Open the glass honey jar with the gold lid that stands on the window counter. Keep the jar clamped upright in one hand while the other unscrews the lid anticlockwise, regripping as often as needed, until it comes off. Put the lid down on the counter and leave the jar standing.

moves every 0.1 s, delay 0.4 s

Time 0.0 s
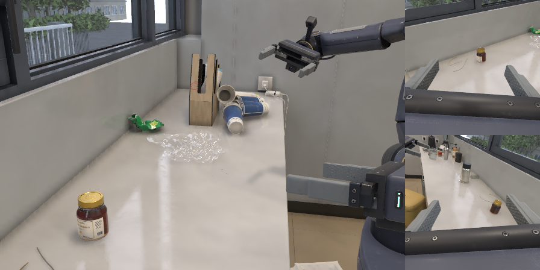C519 R549540510441513421421471554110e637516502 L531554367420513559561520577110e645521363

hold
L497502501
L493505505500501500500
L483511511501502499500
R501499499 L473517518501503498500
L463523524501504498500
L457528528501505498500
L453531532501506497500
L452531532501506497500
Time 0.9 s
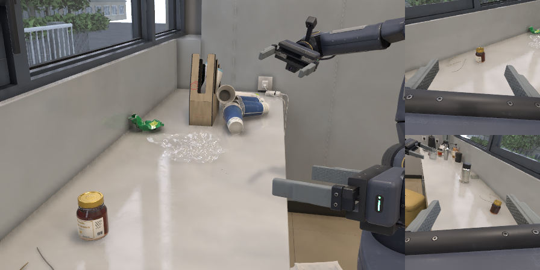C519 R549540510441513421421471554110e637516502 L527557370422513561562518576110e642520360

L453530533501505497500
L454530532501505498500
L453530533501505498500
L453531533502505497500
L454530534502505497500
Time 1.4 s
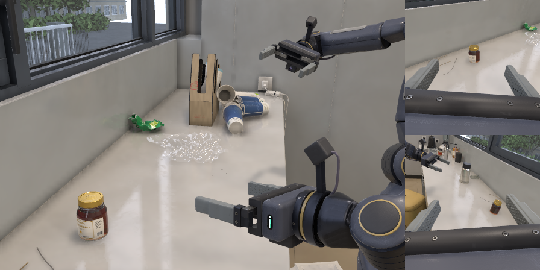C519 R548540510441513421421471554110e637516502 L504572386429516568570514570110e612515348

L455529533501505497500
L454529535501506498500
L454529535501505498500
L455530536501505497500
L456529536501505497500
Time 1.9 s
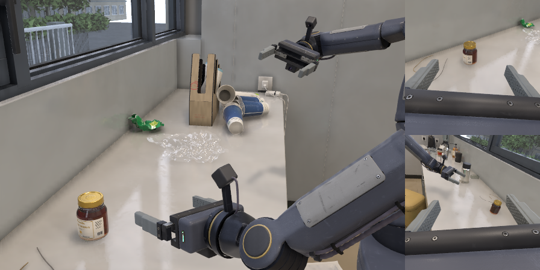C519 R548540510441513421421471554110e637516502 L480588403437518575577509563110e577522348

L458528536501505497500
L458529539501505497500
L463526537501504498500
L471520531501503499500
L480513523500502499500
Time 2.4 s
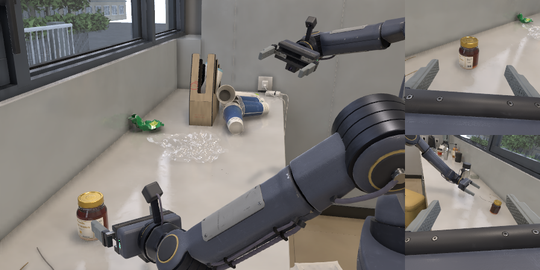C519 R548540510441513421421471554110e638516502 L459602420445520581583504556110e549539356

L488508515
L495503507
hold
L500498500
hold
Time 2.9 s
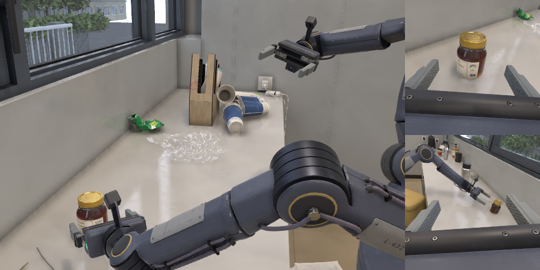C519 R548540510441513421421471554110e638516502 L442614439452521585587500549110e533557369

L500499499
hold
hold
L501498498
hold
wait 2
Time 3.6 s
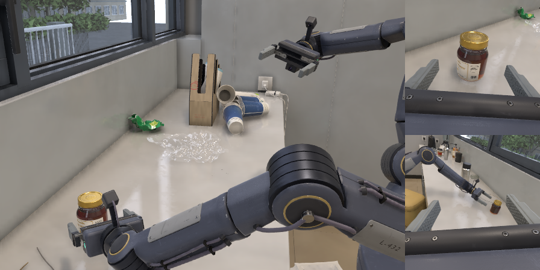C519 R548540510441513421421471554110e638516502 L441615440452521585587500549110e532559370

L494507513
L486513527
L480517538
L479514537501500501474
L484510530
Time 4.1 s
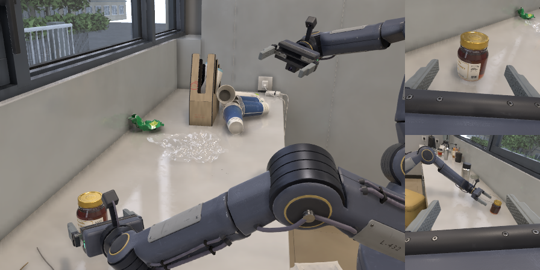C519 R548540510441513421421471554110e638516502 L441615440452521585587500549110e532559370

R501499499 L490506519500499500460
L495500508500499500460
L499499502500499500460
L500499500500500500460
L501499500500500500460
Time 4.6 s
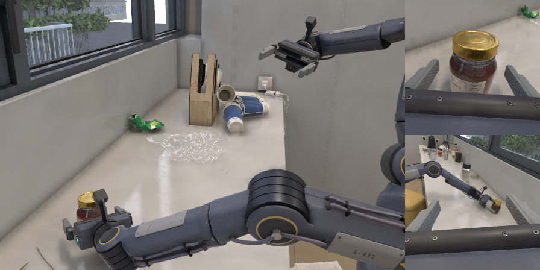C519 R548540510441513421421471554110e638516502 L432622457452520585587500549110e526574383

L501499500500500500460
L501499500500500500460
L501499499500500500490
L501499499500500500490
L501499499500500500490
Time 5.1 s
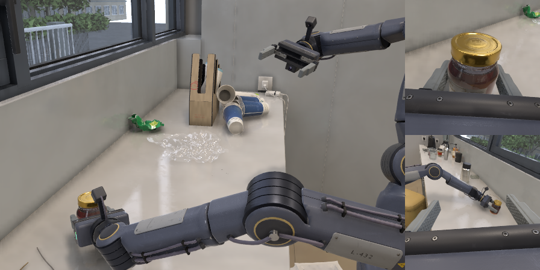C519 R548540510441513421421471554110e638516502 L431622458452521585587500549069e526576385

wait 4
L501499500
hold
L502499500
hold
hold
R496501496502500498500 L502495500500502500500
R490503492504500495500 L504491501500503500500
R478507484508501491500 L509482502500506500500
R469511478511501487500 L516476505501509501500
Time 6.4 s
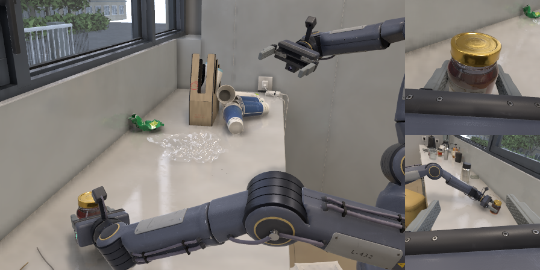C519 R548540510441513421421471554110e637516502 L431622458452521585587500550069e526576385

R460515472514502484500 L526476509501512501500
R455518469517503481500 L534481513501514500500
R453520468518503480500 L539486514500514500500e505482503
R454522469518504481500 L540491514500514500500
R454526470518505481500 L541494515500514500500
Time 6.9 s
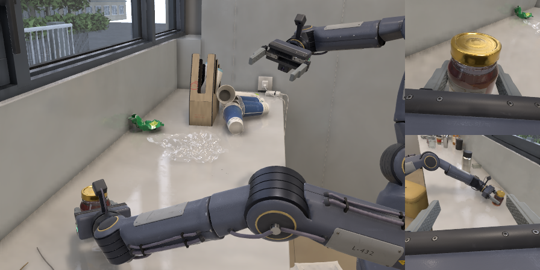C519 R540543504443528423418475552110e636516502 L434617460459521589591500542069e527573385

R456528471518505481500 L541496514501515500500
R457531472519505482500 L542498514501515500500
R459535474520506482470 L542499515500515501500
R463539477519506483500 L541499515500514501500
R468544480519506483500 L541500514500514500500
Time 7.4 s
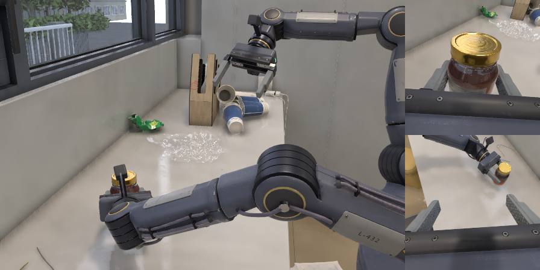C519 R516554490456567440415489551110e617516502 L453612467481521596598500520069e530564385

R474550484520506484500 L541501513500514500500
R480553487520507484500 L541501514500515500500
R488548493517506487500 L535501512501513500500
R495539497514504490500 L528501509501510500500
R500526500509503494500 L519500505500506500500
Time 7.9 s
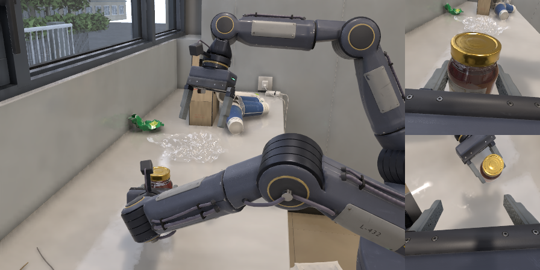C519 R495573478478593470418499557094e587522489 L473612474505521598600500495069e532561387

R501516500506502496500 L512499503500504500500
R501508501 L506499501
hold
R502499500 L501498500
hold
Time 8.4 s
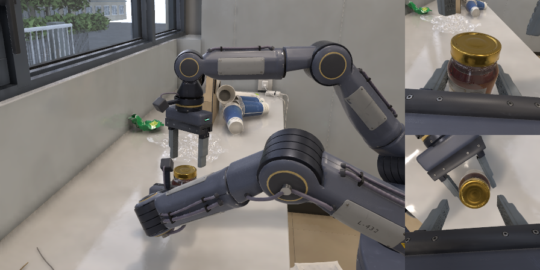C519 R489595474498600497423500564080e569533475 L489614479524521595597500475069e533560390

hold
hold
hold
R502499499 L501498500
hold
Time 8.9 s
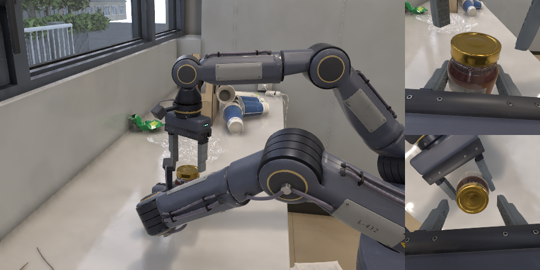C519 R489597474500600500424500565080e568534474 L491614480526521594596500473069e533560390

hold
hold
R501506501
R502513502500500500492
R502513502
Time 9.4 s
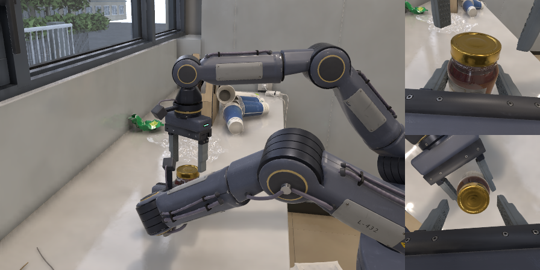C519 R489597474500600500424500565080e568534474 L491614480526521594596500473069e533560390

R501508501
hold
hold
hold
R502499500500500500460
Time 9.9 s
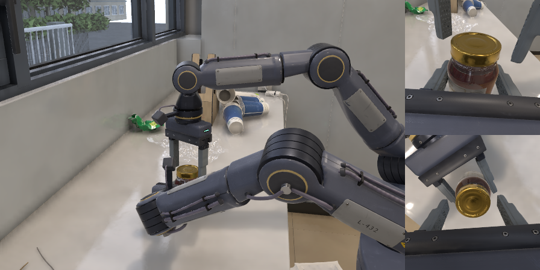C519 R489601475500600500424500565079e568534474 L491614480526521594596500473069e533560390

R502499500500500500460
R501499500500500500460
R501499500500500500490
R501499500500495500490
R501499500500486500490
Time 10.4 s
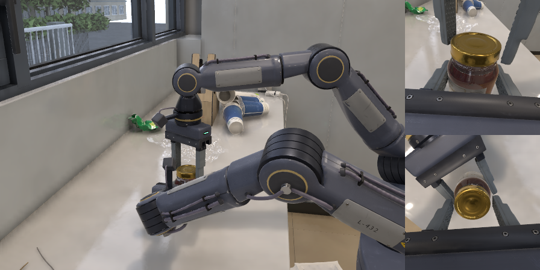C519 R489602475500600500424500565058e568535474 L491614480526521594596500473069e533560390

R502499499500471500500
R502499499500452500500
R502499499500440500500
R502499500500436500500 L502498500
R502500500500438500500
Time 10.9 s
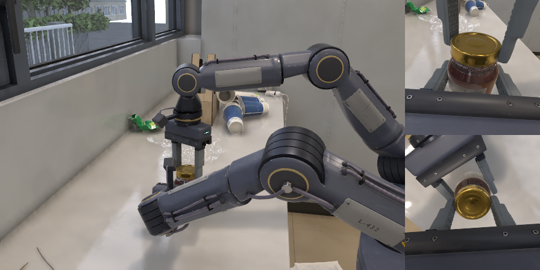C519 R489602475500600500421500561057e567535475 L490614480523521595597500477069e533559389

R502500500500442500500
R502499499500441500500
R502499499500440500500
R502500499500440500500
R502500500500441500500
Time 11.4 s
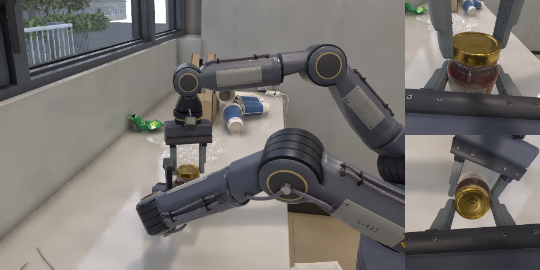C519 R489602475500600500404500472057e567535480 L491614480526521594596500473069e533560390

R502500500500442499500
R502500500500441499500
R502500499500442500500
R502500499500441500500
R502500500500442500500
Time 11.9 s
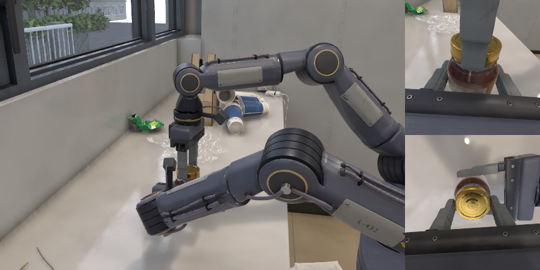C519 R489602475500600501476500403057e567536485 L491614480526521594596501473069e533560390

R501500500500441499500
R502500500500441499500
R502500500500442500500
R502500500500441500500
R502500500500441500500
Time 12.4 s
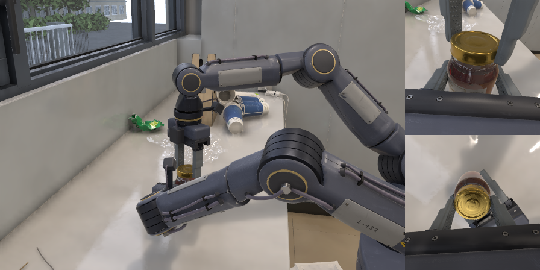C519 R489602475500600501564501423057e567538490 L491614480526521594596500473069e533560390

R501501500500442499500
R501501500500441499500
R502501500500441500500
R502501500500442500500
R502498500500453500500
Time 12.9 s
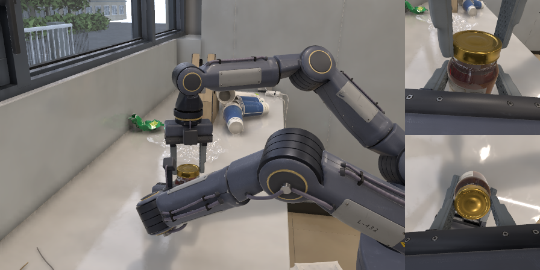C519 R489602475499600500597500526057e566540494 L491614480526521594596500473069e533560390

R501494500500476500500
R501493500
hold
hold
hold
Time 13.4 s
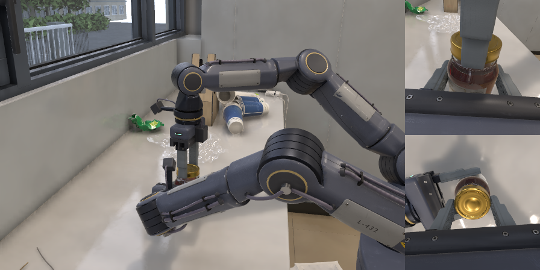C519 R489602475500600500531500595057e565542498 L490614480526521594596500473069e533560390

R501491499
R501485500
R502483506 L496498498500498500500e500501503
R503487515 L488498495500495500500
R505496526 L476496491500491500500
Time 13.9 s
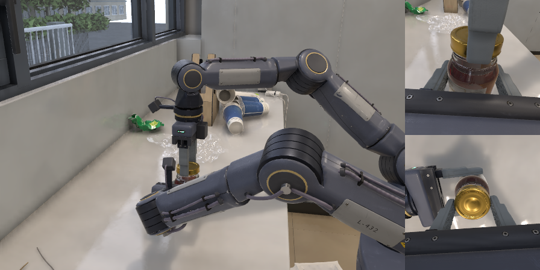C519 R489600475500600500525500597057e565542498 L490614480526521594596500473069e533560390

R506505533 L464496486500487500500
R506518533 L453496483500483501500
R504527526 L448497481501481500500
R503535519 L444496479501480500500
R503538514 L444498478500480500500
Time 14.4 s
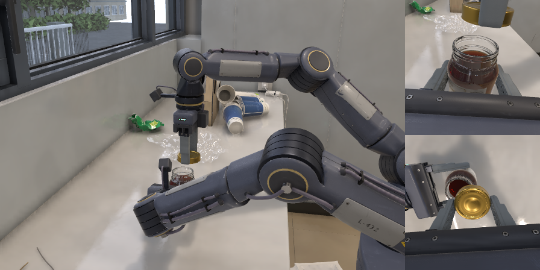C519 R490594480500600500525500597057e567541499 L486613478520521596598500480069e533560390

R503541510 L443500478500479500500
R502539507 L447502479500480500500
R502537505 L450505480500481500500
R502534503 L455508481500482501500
R501528501 L468514486500485501500
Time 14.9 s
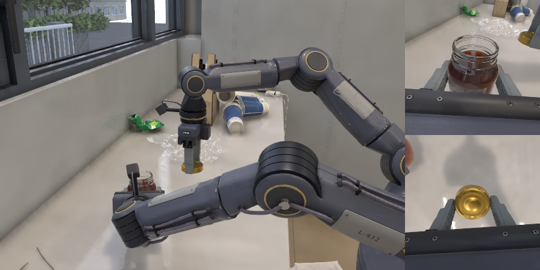C519 R492609493500600500525500597057e569543508 L458613469488521597599500512069e530564385

R501521500 L480517491500489500500e497516504
R501514500 L491514496500493500500e498511505
R502509501500500500523 L498511499500495500540
R501504500 L501505500500497500540
R501501500 L501502499500499500540
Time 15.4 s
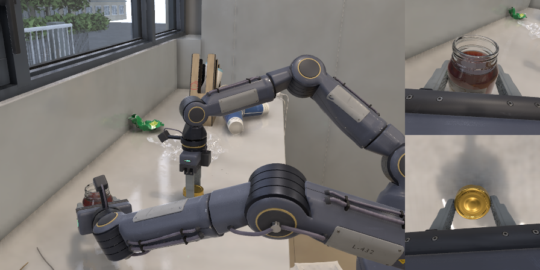C519 R492628496500600500525500597057e567548511 L434617460458521589591500542069e527573385

L501500499500500500540
L501500499500500500537
hold
hold
hold
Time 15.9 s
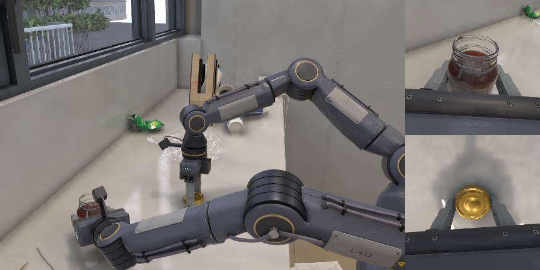C519 R492633496500600500525500597057e566550512 L431622459451521585587500550073e526576386

hold
hold
R501494499 L504499497
R501488499 L506497492
R501477500501500502500 L510494484
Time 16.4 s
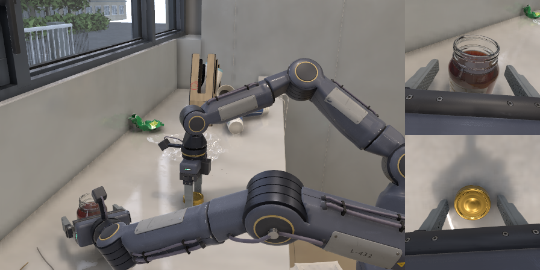C519 R492633496500600500525500597080e566550512 L431622458451521585587500550110e526576386

R501468501501500505500 L513492478
R502459501501500510500 L517488473
R502454502502500514530 L519484470
R504451503502500515500 L519481469
R505451504502500515500 L517479471
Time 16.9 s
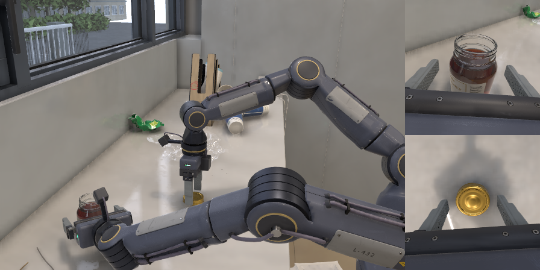C519 R492630496500600500525500597080e567548511 L432622457451521585587500550110e527572383

R508452507502500516500 L516476473
R511455508502500516500 L515474476
R511466506502500512500 L512478482
R508478504501500507500 L507486489
R504491502501500503500 L503494496
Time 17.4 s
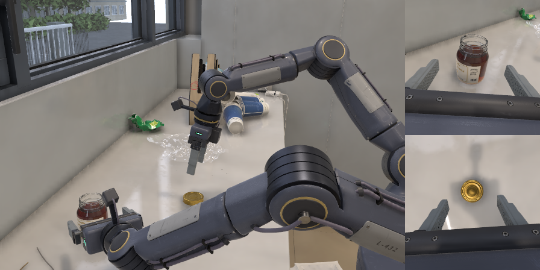C519 R493606497477597504525502597083e582534512 L441614441451521585587500550110e532559370

hold
hold
hold
hold
hold
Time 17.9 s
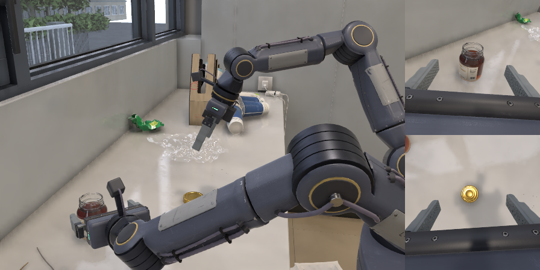C519 R497591500460591507525504597110e597526512 L445605433451521585587500550110e537550365

hold
hold
hold
hold
hold
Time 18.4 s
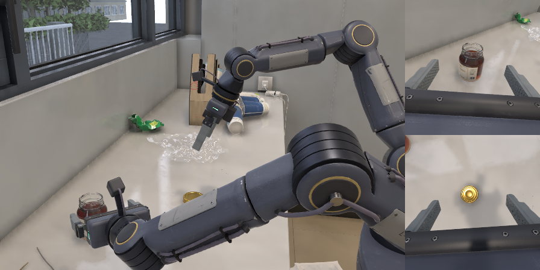C519 R497591500460591507525504597110e597526512 L446605433452521585587500550110e537550365

hold
hold
hold
hold
hold
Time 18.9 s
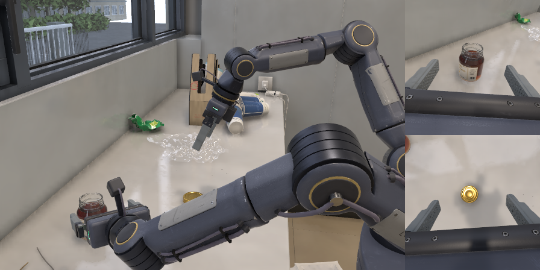C519 R497591500460591507525504597110e597526512 L446605433452521585587500550110e537550365

done
